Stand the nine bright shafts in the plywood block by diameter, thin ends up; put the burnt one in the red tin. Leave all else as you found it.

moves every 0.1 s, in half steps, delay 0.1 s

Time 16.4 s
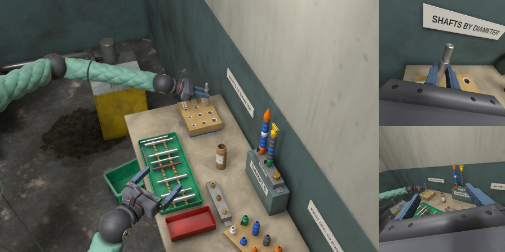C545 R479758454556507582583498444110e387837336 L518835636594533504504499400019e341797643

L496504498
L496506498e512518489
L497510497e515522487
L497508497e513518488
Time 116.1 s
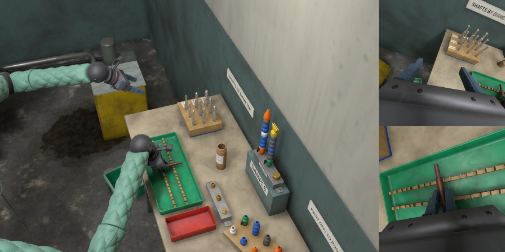C545 R471858547538589526530514406015e413831414 L440818633573561531542496409090e280818637

hold
R499496499
R499484499
R500466494
R505442476499500499500
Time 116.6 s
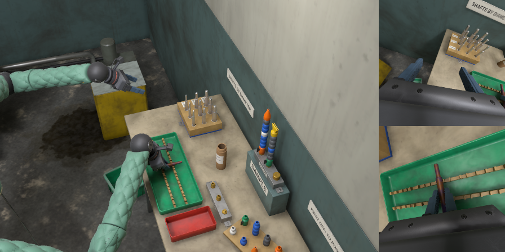C545 R471855546538589525530514406015e413830413 L440818633573561531542496409090e280818637

R514426450
R528432415496500498500
R539452389493500498500
R544470376493500498500
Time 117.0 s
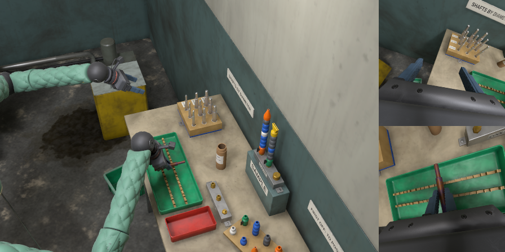C545 R477842529539589523530511405015e418824400 L440818633573561531542496409090e280818637

R544482373493500498500e503490414
R543492375493500498500
R544498370492500497500
R543506375492500497500
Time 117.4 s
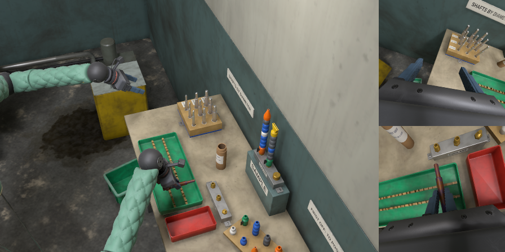C545 R486840505540590518530506405015e418822384 L440818633573561531542496409090e279818637

R542512380494500497500
R534522398496500498500
R525528423496500498500
R513522458
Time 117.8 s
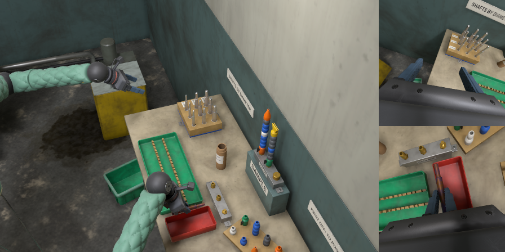C545 R495845481542590515531501405015e415820365 L440818633573561531542496409090e279818637

R502514487
R499506499
R499500499
hold
